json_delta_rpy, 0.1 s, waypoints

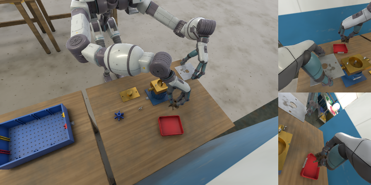R 1014 -5 207, 31 -12 -94, 52 85 6, 12, tips 21 40 152, 33 72 154, 8 71 154. L 866 207 210, -1 -42 -91, -100 5 -1, 107, tips 21 4 153, 33 -124 155, 9 -123 155. Base. Camera 1182 -387 823, -41 32 -85, 47 88 10

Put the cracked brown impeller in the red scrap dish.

{"right": {"position": {"x": 44.7, "y": -14.8, "z": -15.5}, "rotation": {"roll": -0.4, "pitch": -0.6, "yaw": -2.0}, "grip": 0.00, "thumb": {"thumb_x": 3.2, "thumb_y": 26.7, "thumb_z": -9.8}, "index": {"index_x": -2.3, "index_y": -13.7, "index_z": -5.6}, "middle": {"middle_x": -0.3, "middle_y": -13.2, "middle_z": -6.6}}, "left": {"position": {"x": -1.4, "y": 0.3, "z": 1.1}, "rotation": {"roll": 0.0, "pitch": 0.0, "yaw": -0.5}, "grip": 0.78, "thumb": {"thumb_x": 1.0, "thumb_y": -29.0, "thumb_z": 1.1}, "index": {"index_x": -0.7, "index_y": 14.3, "index_z": 2.9}, "middle": {"middle_x": 0.5, "middle_y": 15.0, "middle_z": 0.0}}, "base": {"forward": -0.1, "left": 0.0, "turn_left": 0.0}}
